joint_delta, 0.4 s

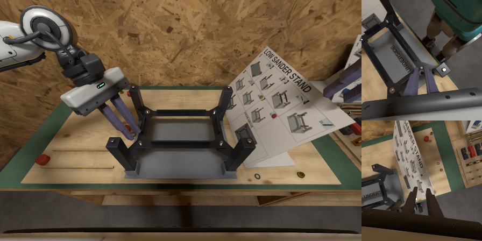R joints 144 71 -109 117 -72 105 70, 378 -349 323, 23 -7 -97, -42 -91 -3, 27. L joints 98 52 -88 113 -63 85 -58, 366 141 188, -19 -32 -93, -87 49 1, 18. Torso joints 354. Base. Head 0 50. Camera 147 0 504, 64 0 -77, 0 -100 0

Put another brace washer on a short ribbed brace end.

L486501495503490489489498 B500500500
